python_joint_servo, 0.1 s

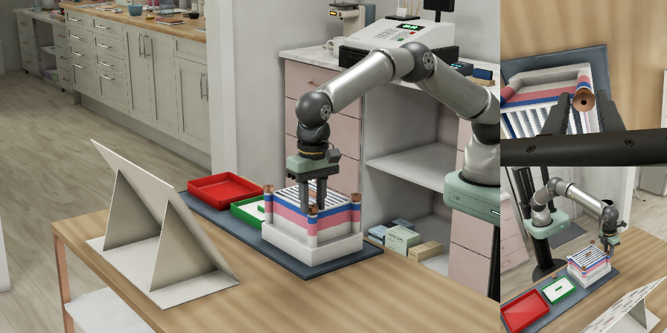R joints 3 51 16 54 -13 76 -76, 715 50 154, 0 0 -100, 100 -7 0, 33. Torso joints 467. Base. Camera 1656 1224 771, -52 -79 -33, -83 56 -2
arm.servo_j([0.053, 0.898, 0.282, 0.935, -0.224, 1.332, -1.325])
arm.gripper.move(0.033)
torso.move(0.467)
base.move(0.000, 0.000, 0.000)

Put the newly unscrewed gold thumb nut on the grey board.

arm.servo_j([0.009, 0.889, 0.183, 0.938, -0.145, 1.323, -0.855])
